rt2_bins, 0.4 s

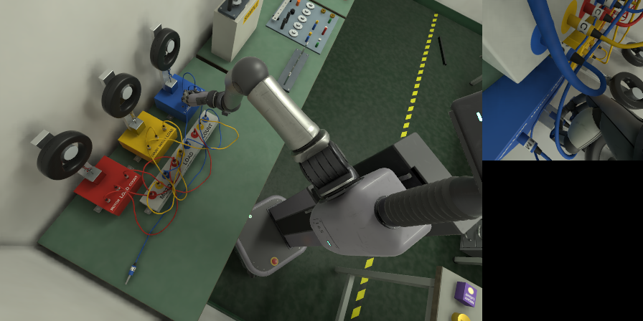R 216 -678 104, 6 -93 -37, 100 7 0, 0, tips 14 28 90, 16 45 92, 6 37 53, -9 36 48. Base. Camera 428 -128 891, -31 -24 -92, -86 48 17

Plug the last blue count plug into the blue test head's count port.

0 128 127 124 128 128 128 255 128 128 128 128 128 128 128 128 128 128 128 128 128 128 128
